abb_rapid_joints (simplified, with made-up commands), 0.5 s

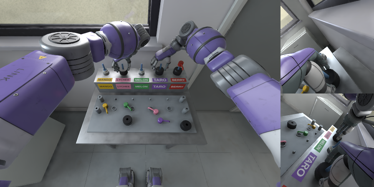R joints 94 19 -53 40 91 -85 -79, 619 -120 145, 0 0 -100, -4 100 0, 45, tips 14 16 124, 22 77 125, 4 77 125, -13 76 121. L joints 109 1 -99 44 63 -102 127, 625 104 146, 0 0 -100, -9 -100 0, 45, tips 15 -16 125, 21 -77 126, 4 -77 125, -13 -76 122. Torso joints 435. Base. Head 0 55. Camera 157 0 547, 57 0 -82, 0 -100 0
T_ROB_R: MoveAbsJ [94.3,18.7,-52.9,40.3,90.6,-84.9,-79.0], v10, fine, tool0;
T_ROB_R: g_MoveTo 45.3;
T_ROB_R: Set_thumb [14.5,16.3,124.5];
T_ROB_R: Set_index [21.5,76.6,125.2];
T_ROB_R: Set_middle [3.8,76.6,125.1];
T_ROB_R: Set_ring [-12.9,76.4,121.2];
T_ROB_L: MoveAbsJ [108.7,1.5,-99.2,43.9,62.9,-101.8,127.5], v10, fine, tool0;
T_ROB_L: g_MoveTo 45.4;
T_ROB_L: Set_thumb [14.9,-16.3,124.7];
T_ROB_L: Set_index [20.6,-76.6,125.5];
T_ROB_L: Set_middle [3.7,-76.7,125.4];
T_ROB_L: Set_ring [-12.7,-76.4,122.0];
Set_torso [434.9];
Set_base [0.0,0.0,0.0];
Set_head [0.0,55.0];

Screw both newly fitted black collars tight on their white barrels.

T_ROB_R: MoveAbsJ [83.7,33.9,-55.8,80.6,64.4,-62.2,-5.0], v400, fine, tool0;
T_ROB_R: g_MoveTo 28.1;
T_ROB_R: Set_thumb [16.5,37.4,120.4];
T_ROB_R: Set_index [21.0,64.6,123.3];
T_ROB_R: Set_middle [3.8,70.8,123.3];
T_ROB_R: Set_ring [-12.8,71.4,121.2];
T_ROB_L: MoveAbsJ [114.2,21.7,-106.3,81.6,53.5,-78.3,102.8], v400, fine, tool0;
T_ROB_L: g_MoveTo 28.0;
T_ROB_L: Set_thumb [16.1,-38.0,120.2];
T_ROB_L: Set_index [21.1,-65.3,123.3];
T_ROB_L: Set_middle [4.6,-71.9,123.4];
T_ROB_L: Set_ring [-12.7,-71.4,122.0];
Set_base [-0.1,-0.1,0.0];
Set_head [-0.1,55.0];
